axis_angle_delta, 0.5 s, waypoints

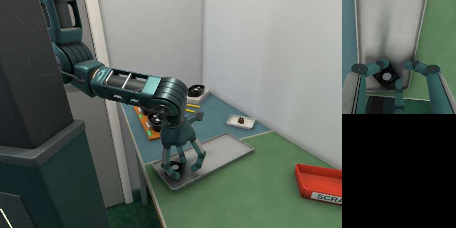R 107 -264 827, -2 -21 -98, -92 -39 11, 44, tips 0 -35 152, 19 11 149, -30 17 152. Base. Camera -333 -347 1210, 87 23 -43, 24 -97 -4

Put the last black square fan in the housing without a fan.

position: 0.4 0.1 4.4; rotation: -0.08 -0.08 0.99 0.5; gripper: 2.9; thumb: 0.0 0.9 -0.2; index: 0.0 0.0 0.0; middle: 1.1 -0.6 -0.3
base: 0.0 0.0 0.0
